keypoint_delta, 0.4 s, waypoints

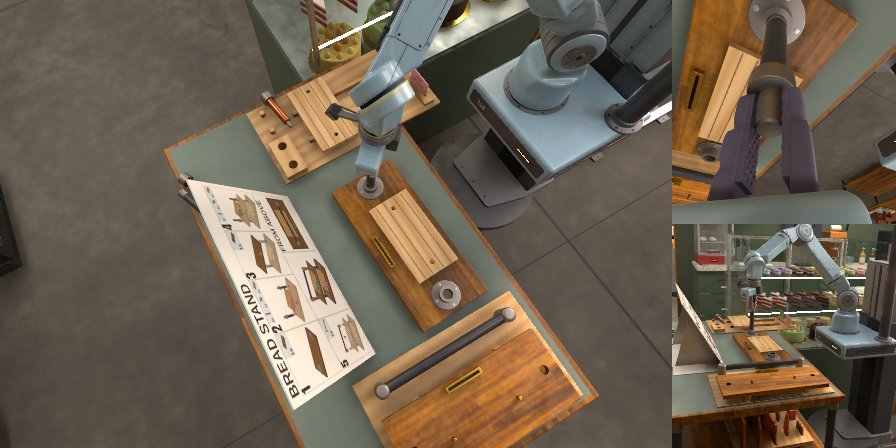R 44 680 374, -1 100 0, 30 0 95, 15. Base. Camera 853, -5 95 32, 100 5 0

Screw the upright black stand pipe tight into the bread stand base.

R505500496493500525508500474 B500500500
